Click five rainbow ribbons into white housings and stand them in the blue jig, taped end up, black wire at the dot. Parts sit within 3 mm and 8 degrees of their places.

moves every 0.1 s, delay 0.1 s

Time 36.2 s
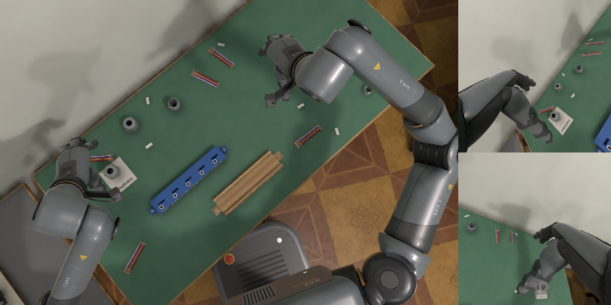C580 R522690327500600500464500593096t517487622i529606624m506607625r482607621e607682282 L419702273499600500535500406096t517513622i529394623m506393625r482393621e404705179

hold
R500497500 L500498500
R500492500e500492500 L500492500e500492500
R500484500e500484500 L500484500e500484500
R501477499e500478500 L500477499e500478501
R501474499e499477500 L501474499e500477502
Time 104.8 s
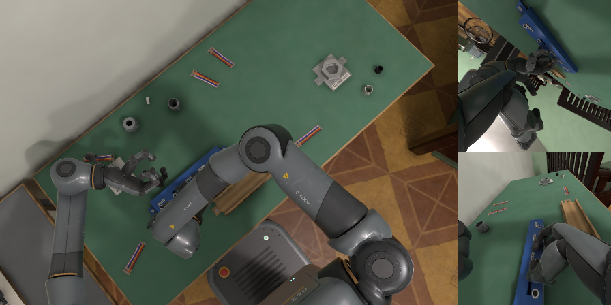C580 R466764272453571552584518551013t517525609i525564610m506544568r487541561e515676281 L451725280583489555448451569016t517476607i526432609m506456575r487459566e417695188

Rt500501499m500500504
Rr500500502
hold
Rm500500501
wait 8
Re496495497
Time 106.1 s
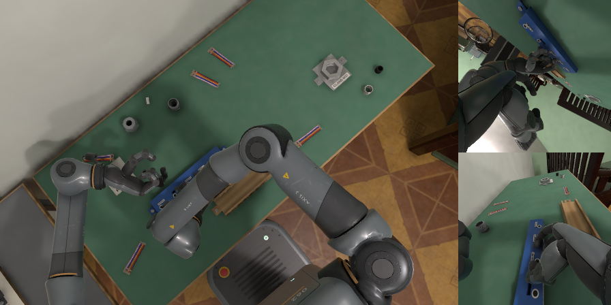C580 R466764272453571552584518551016t517524608i526569609m506544575r487540566e515676281 L451725280583489555448451569016t517476607i526432609m506456575r487459566e417695188

Re488482491
Re482475484
Re482475482
R500499499e483475480
R500498500500501500500t500497500i500503500e487481483 L499500499501500501500
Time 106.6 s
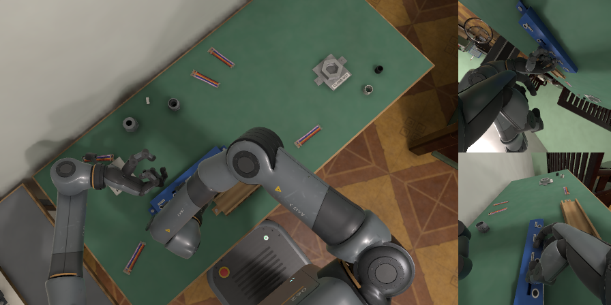C580 R466764272453571553584518551016t517524608i526569609m506544575r487540566e509667276 L451725280583489555448451569016t517476607i526432609m506456575r487459566e417696188

R500496500e494487491 L496499497502502504500
R500493500499501500500e500492499 L492498493504505509500
R500488501498502501500 L486497490508508515500
R498483503496504503500 L482496486511511519500
R497481506493509506500 L479495481513515523500
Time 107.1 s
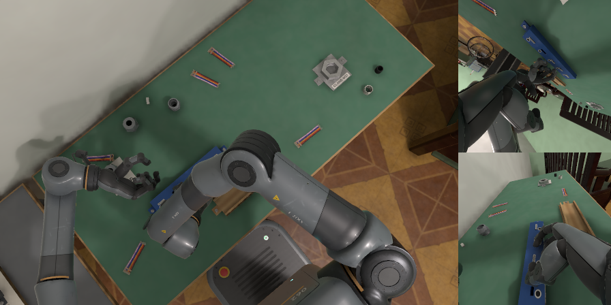C580 R466760273454571553585520548020t517521608i526572609m506544575r487540566e506659272 L447725276589499547463437568016t517476607i526432609m506456575r487459566e415691187

R496482510489515509500 L477494479515517524500
R494485512484520512500 L477494479516519523500
R493488514481523514500 L478495479516521522500
R492490515481525515500 L478495479515523521500
R492490516481525515500 L479495479515524519500e494475486
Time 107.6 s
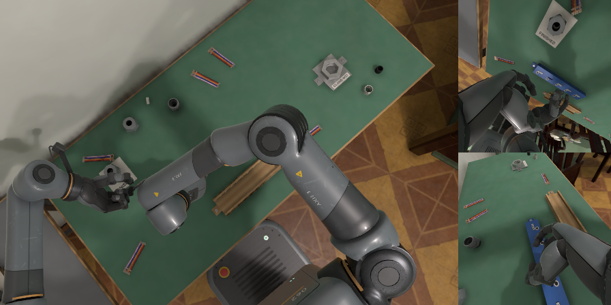C580 R463752278456576549588546508020t517521608i526572609m506544575r487540566e518655283 L435723263594529518517415549016t517476607i526432609m506456575r487459566e410677181

R493492515481526514500 L480495479515525517500
R493493515482526513500 L480495478515527515500
R492494515482526513500 L481495478514528514500
R492495515482527513500 L482495478512527512500
R493496515482527513500 L485496481510525509500
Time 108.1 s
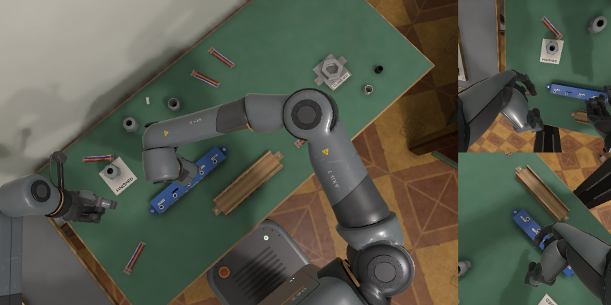C580 R458748286460581542564558450020t517521608i526572609m506544575r487540566e534659294 L424721250582556486557418506016t517476607i526432609m506456575r487459566e407666171

R493496515483527512500 L489497485508520507500
R492496515483528511500 L493498489505514505500
R492497515483528511500 L495499494503508502500
R492497515483528511500 L498500498501504501500
R492498516484529510500
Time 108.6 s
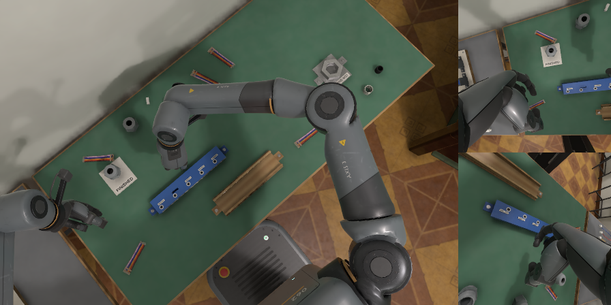C580 R454746294463586536514543411020t517521608i526572609m506544575r487540566e546668298 L418720243570566471563425480016t517476607i526432609m506456575r487459566e407663164

R493498515484529510500
R493499515484529510500
R492499514485530509500
R492499514485530508500
R492500514485530508500
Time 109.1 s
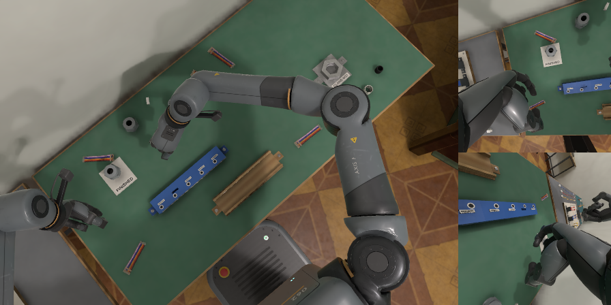C580 R450745302467590529457513411020t517521608i526572609m506544575r487540566e555676300 L418720244569566470563425480016t517476607i526432609m506456575r487459566e407663164

R492501515486531507500
R492501514486531507500
R492501514486531507500
R492501514486531506500
R492502515487531505500
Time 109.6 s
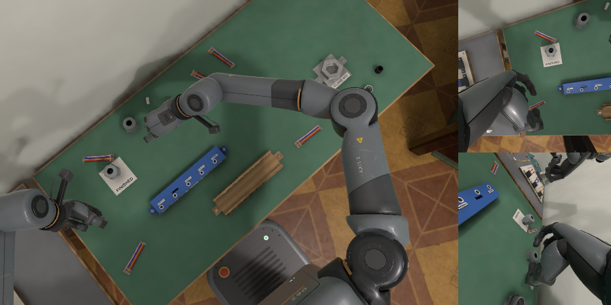C580 R445746310471593521415484450020t517521608i526572609m506544575r487540566e561680300 L418720244569566470563425480016t517476607i526432609m506456575r487459566e407663164

R492503515487532505500
R492503514487532504500
R491504513487532503500
R490503512487532503500
R491503514488533503500e454451487
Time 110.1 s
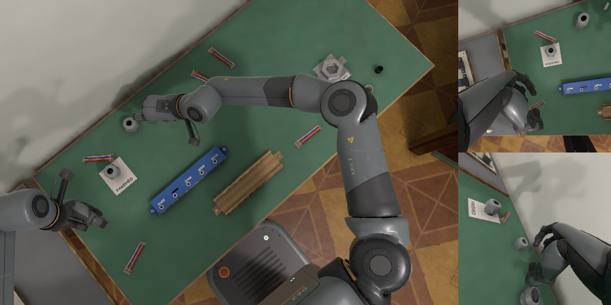C580 R441748317475596514404474506020t517521608i526572609m506544575r487540566e555669300 L419720244569566470563425480016t517476607i526432609m506456575r487459566e407663164

R492503517489533502500e455463483
R494506519489534500500e457475481
R492506517489534500500e459483479
R493507516490534500500e461491479
R492508515490534499500e464498479
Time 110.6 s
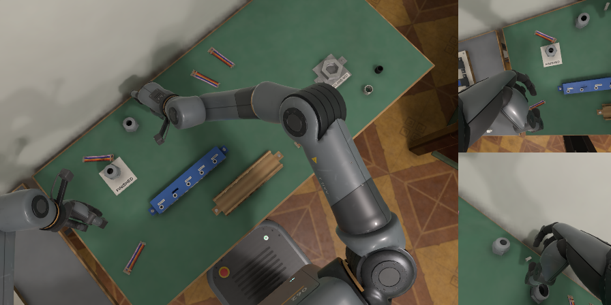C580 R436751326479598506432481571020t517521608i526572609m506544575r487540566e533652292 L419720244569566470563425480016t517476607i526432609m506456575r487459566e407663164

R490509513490534498500e468508481
R490512512491533498500e475522487
R492515511491531498500e483534493
R493517509491528498500e487543495
R495517506493522498500e489542493 L500499500e500500500
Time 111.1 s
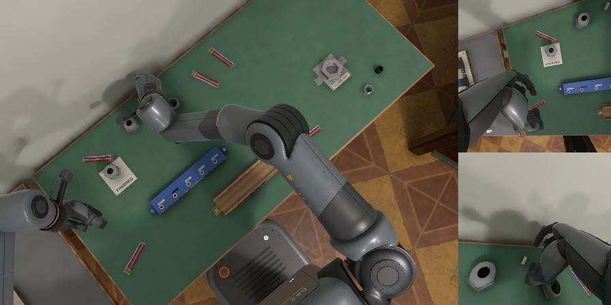C580 R432756334483599500485497599020t517521608i526572609m506544575r487540566e518659284 L418721243569566470563425480016t517476607i526432609m506456575r487459566e407663164

R497515504495514498500e489535492 Le500496500
R498511502498507499500
R500507500500503500500
hold
hold
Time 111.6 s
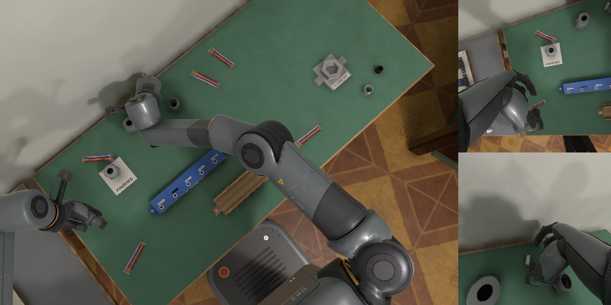C580 R431762336485599497504503600020t517521608i526572609m506544575r487540566e514674281 L418720243569566470563425480016t517476607i526432609m506456575r487459566e407662164

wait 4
R500500500
hold
hold
hold
R500503500
R499506500
R499510500
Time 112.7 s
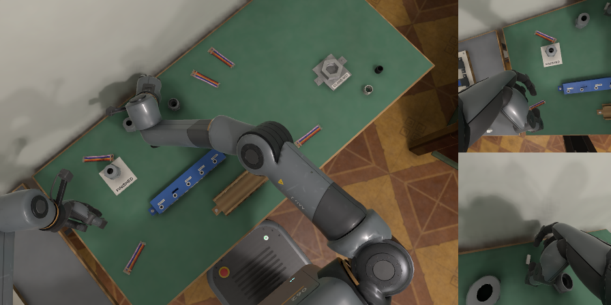C580 R431763336485599497504503600020t517521608i526572609m506544575r487540566e514674281 L418720243569566470563425480016t517476607i526432609m506456575r487459566e407662164

R499512500
R500513500
R500510500
R500507500
R500504500
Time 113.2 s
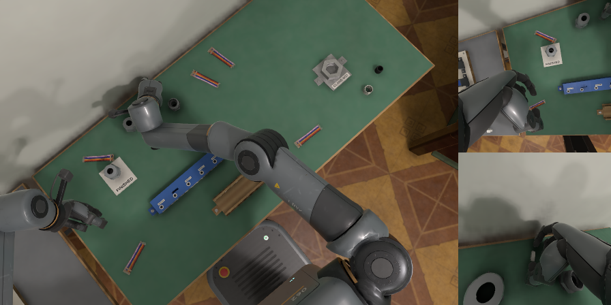C580 R431769336485599497504504600020t517521608i526572609m506544575r487540566e513681278 L418720243569566470563425480016t517476607i526432609m506456575r487459566e407662164

hold
hold
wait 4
R501499500
hold
hold
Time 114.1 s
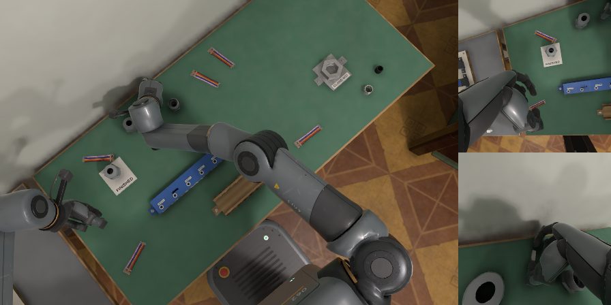C580 R431770336485599497504503600020t517521608i526572609m506544575r487540566e513682278 L418720243569566470563425480016t517476607i526432609m506456575r487459566e407662164

hold
R500500500t500505500i499495500
R500501500
Ri499495500
Ri499495500
Rt500501500i499495500
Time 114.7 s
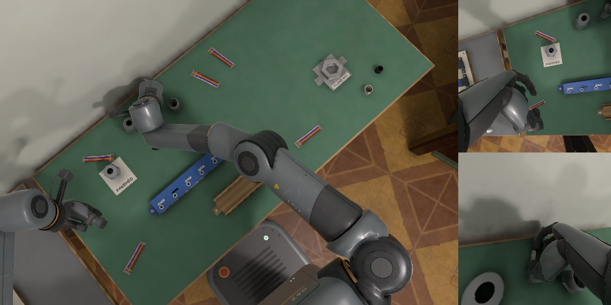C580 R431770336485599497504503600013t517525608i526566609m506544575r487540566e513682278 L418720243569566470563425480016t517476607i526432609m506456575r487459566e407662164

Rt500502500i499495500
Rt500503500i499495500
Rt500504500i499495500
Rt500500499i500499499
Rt501502499i500497498m500500498r500500499
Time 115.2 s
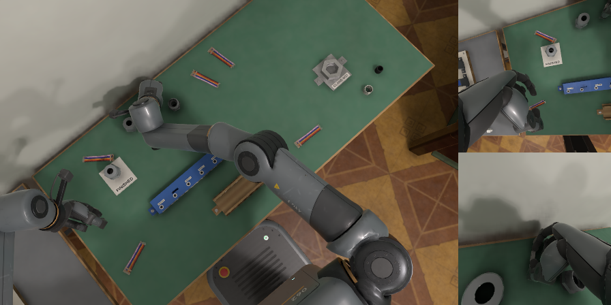C580 R431769336485599497504503600008t517528608i525561610m506544575r487540566e513682278 L418720243569566470563425480016t517476607i526432609m506456575r487459566e407662164

R500502500499500500500t501502498m500500497r500500497
R500501500t501504499i500496498
Rm500500497r500500497
Rt500503499m500500497r500500497
Rm500500497
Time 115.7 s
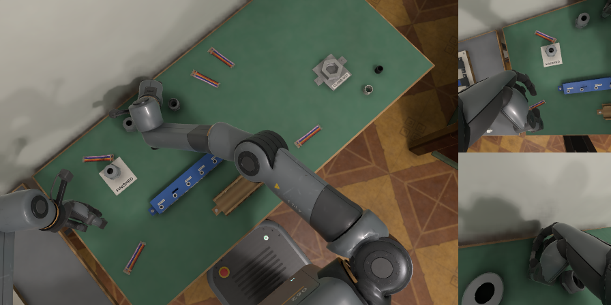C580 R431770336485599497504504600008t518528608i525561609m506544571r487540563e513682278 L418720243569566470563425480016t517476607i526432609m506456575r487459566e407662164

Rm500500497r500500497
hold
Rm500500497r500501498
hold
hold
Rm500501499r500501499
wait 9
R500500500
R500499500
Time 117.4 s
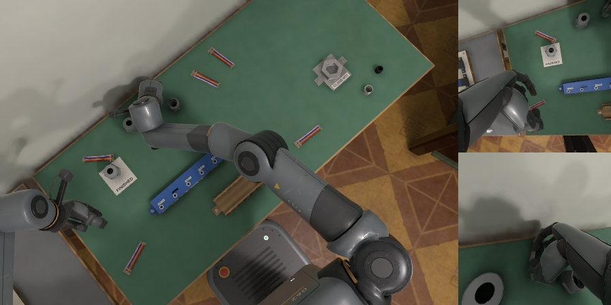C580 R431770336485599496504504600008t517528608i525561609m506545565r487542558e513682278 L418720243569566470563425480016t517476607i526432609m506456575r487459566e407662164

R500495500
R501490500
R503482500500498500500
R506474499500496500500
R513466496500492500500
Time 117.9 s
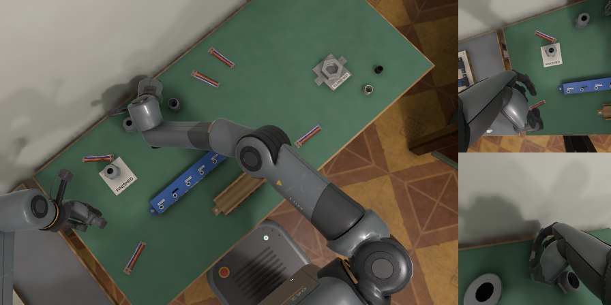C580 R431765336485599496503504600008t517528608i525561609m506545565r487542558e515677281 L418720243569566470563425480016t517476607i526432609m506456575r487459566e407662164

R521460494500487499500
R531459492500481499500
R539463489500476499500
R546475486499472499500e564467519
R548489485499469499500e565482515
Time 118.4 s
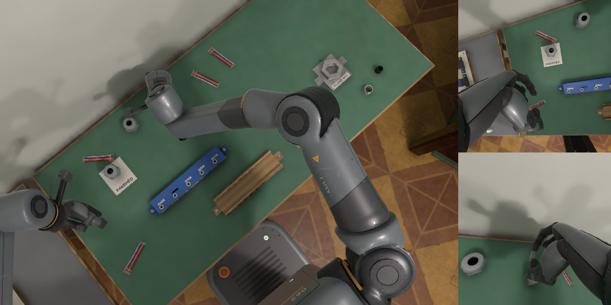C580 R444746332487599494475503597008t517528608i525561609m506545565r487542558e535652293 L418720243569566470563425480016t517476607i526432609m506456575r487459566e407662164

R549507484498469500500e562498512
R547521485498471500500e555511509
R541533487499474500500
R534540489499478500500
R525541492498485500500
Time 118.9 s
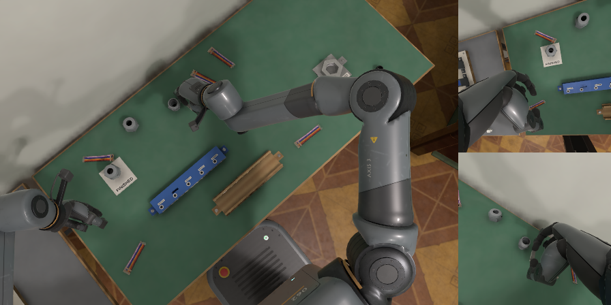C580 R469750325492599488429503571008t517528608i525561609m506545565r487542558e565652299 L419720243569566470563425480016t517476607i526432609m506456575r487459566e407662164

R517537495499490500500
R509528497
R504520499500498500500
R501513500
R500509499
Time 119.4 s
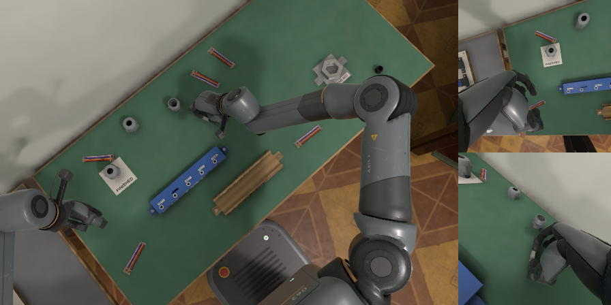C580 R477767322495599485418504557008t517528608i525561609m506545565r487542558e570664300 L418720243569566470563425480016t517476607i526432609m506456575r487459566e407662164

R500505500
R500504500
hold
hold
hold
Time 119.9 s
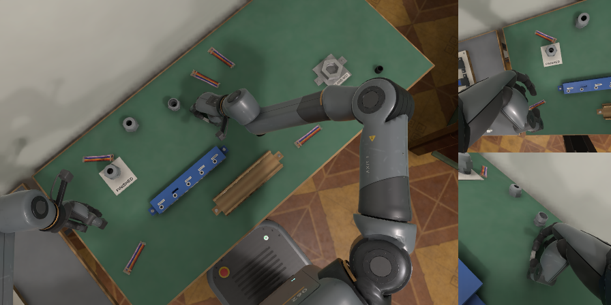C580 R477769322495599486418504557008t517528607i525561609m506545565r487542558e570666300 L419720243569566470563425480016t517476607i526432609m506456575r487459566e407662164

R501504500t500501499i500498499
Rt500501500i500499500
Rt500499500i500501500
Rt500498500i500502500
Rt500496501i500503500
Rt500496501i500503500
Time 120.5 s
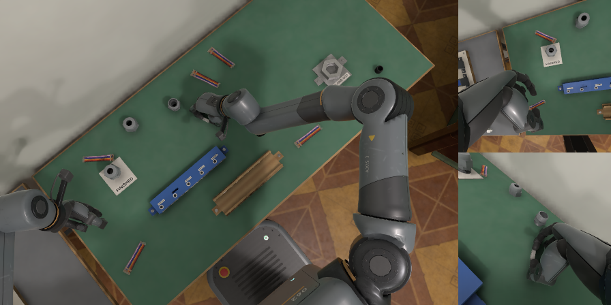C580 R477770322495599485418504557010t517527607i525562608m506545565r487542558e570666300 L418720243569566470563425480016t517476607i526432609m506456575r487459566e407662164

Rt500491502i501511501m500499504r500499503
Rt500491502i501512501m500500505r500499505
Rt500491501i501511501m500500506r500498506
Rt500494500m500500505r500499505
Rt500500499i500502501m500499505r500500504
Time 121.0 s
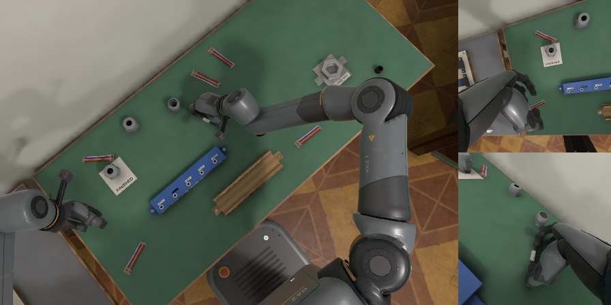C580 R477770322495599486418504557024t517518608i526573608m506544571r487540563e570666300 L418720243569566470563425480016t517476607i526432609m506456575r487459566e407662164

Rt501507498i500495499m500499502r500500501
Rt501516496i499487496m500500498r500501498
Rt502521494i499480492m500500497r500500497
Rt502517495m500500497r500500497
R500498500t500492503i501509504m500500503r500500503
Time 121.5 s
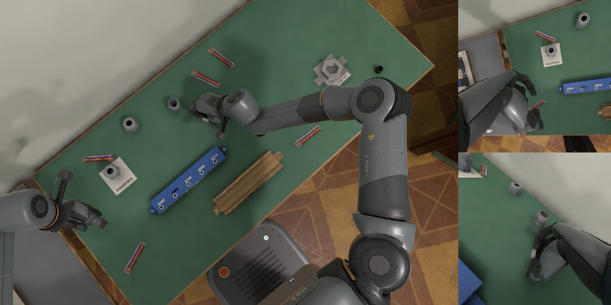C580 R477770322495599485418504557009t518529605i526564605m506544572r487541563e570667300 L418720243569566470563425480016t517476607i526432609m506456575r487459566e407662164

R500497500t499490502i501511504r500500504
R500494500501500500500t499488502i501512504
R500491500503500499500t499495501i500504501r500500501
R499490499509500496500i500499499
R499491497515500494500t500502500i500497499
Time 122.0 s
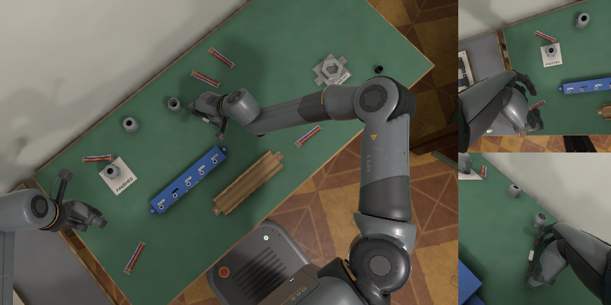C580 R477767322496599489418503557023t517519608i526574610m506544575r487540567e571665300 L418720243569566470563425480016t517476607i526432609m506456575r487459566e407662164

R498492496521500492500e492497500
R498495496526500489500
R497497496529500488500
R498497496530500488500
R499499496528499489500
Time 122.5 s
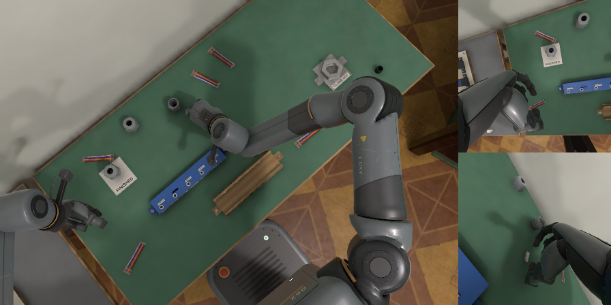C580 R477764322513593533418492556021t517521608i526572609m506544575r487540567e564665301 L418720243569566470563425480016t517476607i526432609m506456575r487459566e407663164

R499499497525499490500e468508498
R499500498520500492500
R499500499514500494500
R500501499508500496500
hold
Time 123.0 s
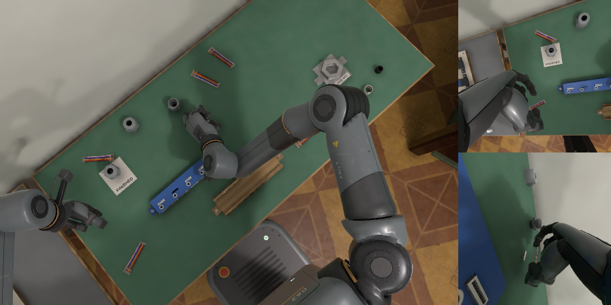C580 R477763321525572565415484551020t517521608i526572609m506544575r487540567e550669299 L418721243569566470563425480016t517476607i526432609m506456575r487459566e407662164

R501500500
hold
hold
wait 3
R499502500500502500500
R499504499501504500500
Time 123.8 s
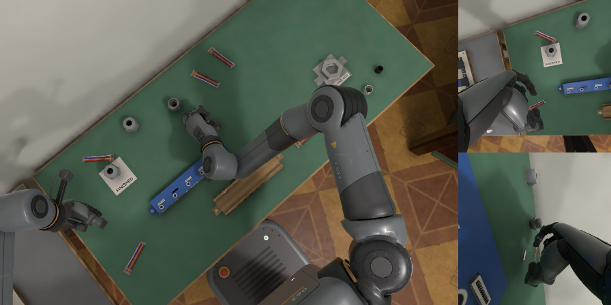C580 R477763321526571566415484551020t517521608i526572609m506544575r487540567e549670299 L418720243569566470563425480016t517476607i526432609m506456575r487459566e407662164

R499507499501506501500
R499509499500506501500
R499509499
R500507500500501500500
R500505500
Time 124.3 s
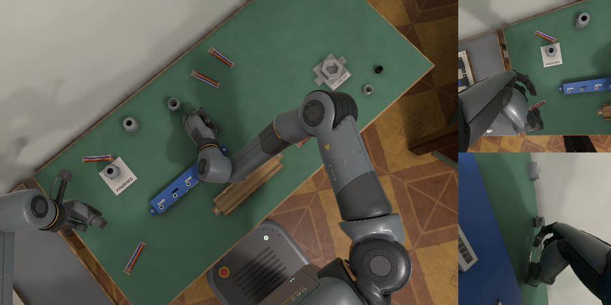C580 R477767321530571564420483557020t517521608i526572609m506544575r487540567e546674298 L418720243569566470563425480016t517476607i526432609m506456575r487459566e407662164

R500503500
hold
Rt501500500
hold
Rt502500500
R500501500t502502500i500498500
Rt501505500i499495500
hold
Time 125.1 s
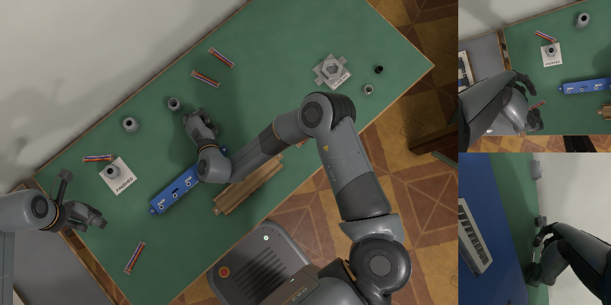C580 R477768321531571564420483557020t516521607i526571609m506544575r487540567e546676298 L418720243569566470563425480016t517476607i526432609m506456575r487459566e407662164

Ri500495500
Ri500495500
Rt501502500i500495500
Rt501502500i500495500
Rt501503500i500495500
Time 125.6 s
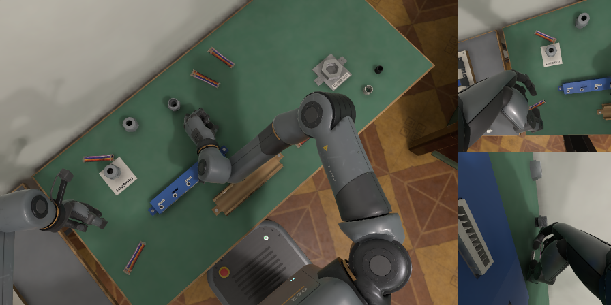C580 R477768321531571564420483557011t517526607i526564609m506544575r487540567e546676298 L418720243569566470563425480016t517476607i526432609m506456575r487459566e407662164

Rt500503500i499495500
Rt500504500i500495500
Rt500500499i500499500
Rt501502499i500497498m500500498r500500498
Rt501503498m500500497r500500497
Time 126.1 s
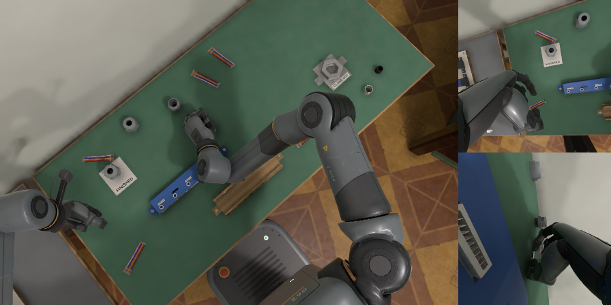C580 R476768321530571564420483557008t517528608i525561610m506544575r487540567e545676298 L418720243569566470563425480016t517476607i526432609m506456575r487459566e407662164

Rt501504499i500495498 L500500501
Rm500500497r500500497
Rm500500497r500500497 L500500500
Rm500500497
Rm500500497r500500497 L500501500500499499500
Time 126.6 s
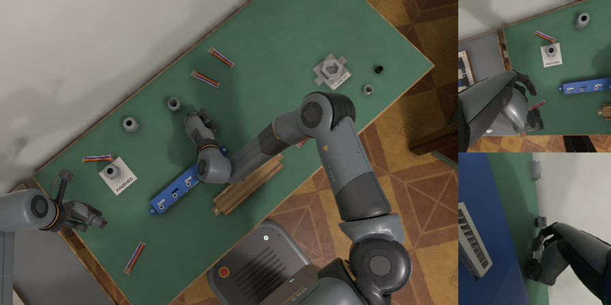C580 R476768321530571564420483557008t517528608i525561609m506544570r487540562e546676298 L418720243569566470563425480016t517476607i526432609m506456575r487459566e407662164

R501500500 L498506499499496498500
R501499500m500500497r500501498 L494514497498492497500
R501494500e498493500 L489526493496486494500
R500489500500499499500t500502499i500497498r500501499e500489501 L484536491494480491500
R498485497499495497500m500500501r500501500 L483542489492478489500
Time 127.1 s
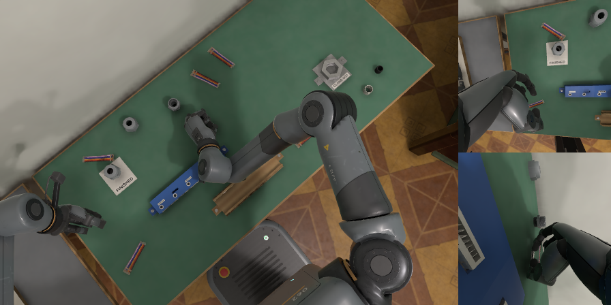C580 R477766321530571564420483557008t517528608i525561610m506544566r487541559e546674298 L415728242578559480559420494016t517476607i526432609m506456575r487459566e407665163

R498483494497491494500r500500501 L484540489492479489500
R497480492494484490500m500500502 L488529493494484491500
R496481488492478487500r500499502 L493519495496489494500
R495483485492474485500e521476502 L497509498
R495485484492472483500 L500503499
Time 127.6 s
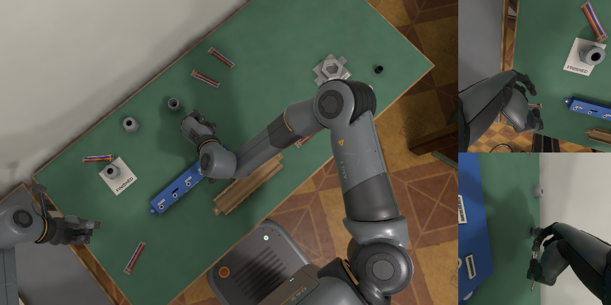C580 R475757316524572565406502533008t517528608i525561609m506544568r487541560e551663299 L409744238590544499543412519016t517476607i526432609m506456575r487459566e407676163

R495488484492471483500e515478499
R494489484492470483500t501503498i500496498r500501499e508479497
R494491484493470482500m500500499e499476495
R494491484495470482500t501504498i500495498r500501498e494477494
R494492484496469482500m500500498e490481493
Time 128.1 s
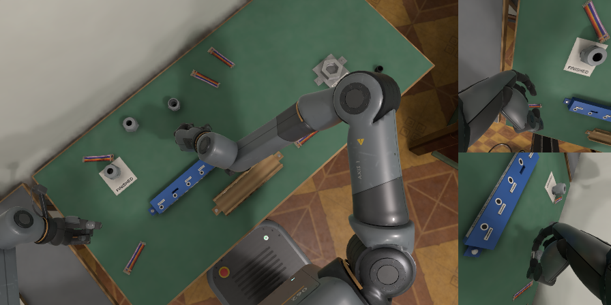C580 R471751308512575566409535477008t517528608i525561609m506544568r487542560e556651298 L409744238590544499544412519016t517476607i526432609m506456575r487459566e407676163

R493493484496469482500r500500498e485481492
R493494484497469482500e477479489
R494495484498469482500e477485490
R495497483499469482500e475491490
R495498482500469482500e475495491
